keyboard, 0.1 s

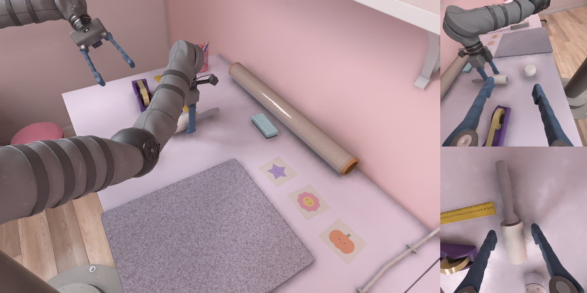R -93 613 697, -8 99 11, 54 13 -83, 82. L -302 457 731, 59 56 -58, -80 35 -48, 92. Camera 652, 4 73 68, 100 -5 0

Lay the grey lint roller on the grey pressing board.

R> f3
